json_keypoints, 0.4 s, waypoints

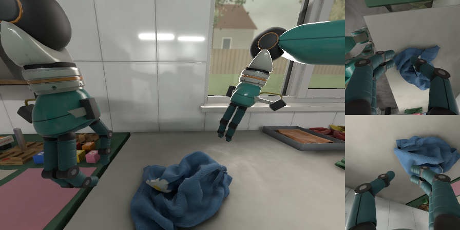R 526 -169 941, 11 22 -97, -75 66 7, 31, tips 0 -25 145, 12 23 147, -12 23 147. L 390 148 928, 10 -10 -99, 99 -11 11, 30, tips 0 24 145, 12 -23 146, -12 -23 147. Base. Head 0 15. Camera 202 0 1083, 97 0 -26, 0 -100 0
{"right": {"points": [512.9, -195.8, 1057.0, 544.8, -186.0, 939.0, 506.7, -152.4, 942.4], "thumb": [0.0, -24.6, 145.4], "index": [11.5, 23.5, 146.7], "middle": [-11.5, 23.4, 146.6]}, "left": {"points": [378.1, 159.8, 1047.2, 414.4, 145.3, 931.0, 364.7, 150.8, 925.6], "thumb": [0.0, 24.2, 145.4], "index": [11.5, -23.3, 146.5], "middle": [-11.5, -23.1, 146.9]}, "base": [0.0, 0.0, 0.000], "head": [0.000, 0.262]}

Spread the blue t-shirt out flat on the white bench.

{"right": {"points": [527.3, -178.4, 1062.8, 565.5, -168.6, 946.7, 521.6, -143.8, 945.3], "thumb": [0.0, -24.7, 145.3], "index": [11.5, 23.9, 146.6], "middle": [-11.5, 23.8, 146.5]}, "left": {"points": [377.2, 145.8, 1047.9, 411.3, 144.7, 930.1, 364.0, 127.8, 927.3], "thumb": [0.0, 24.5, 145.4], "index": [11.5, -24.1, 146.6], "middle": [-11.5, -23.0, 146.9]}, "head": [0.002, 0.262]}
